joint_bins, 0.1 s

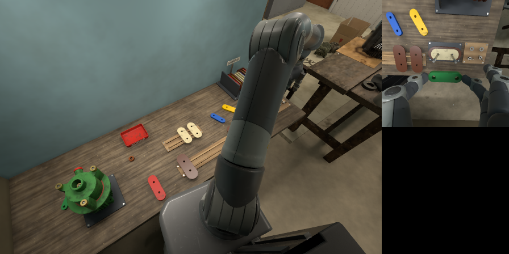R joints 38 45 -27 75 0 76 -8, 445 -537 218, 0 -1 -100, 17 -98 1, 77, tips 0 -51 176, 30 96 176, 0 49 178, -30 94 177. Torso joints 794. Base. Head -23 55. Camera 7 128 853, 53 -22 -82, -39 -92 0

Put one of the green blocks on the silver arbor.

127 129 128 127 128 129 129 103 128 128 128 128 128 128 128 128 128 128 128 128 128 128 128 128 128 128
